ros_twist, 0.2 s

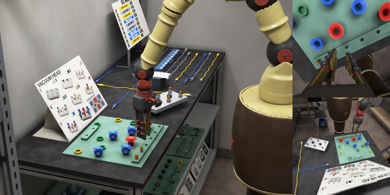R 555 -106 92, 0 -1 -100, -68 -74 1, 26. Camera 510 1630 1006, 2 -92 -40, -100 -2 -1

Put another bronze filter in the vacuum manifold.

twist: {linear: {x: 0.033, y: 0.125, z: -0.048}, angular: {x: 0.00, y: 0.01, z: 0.03}}
gripper: {position: 0.026}
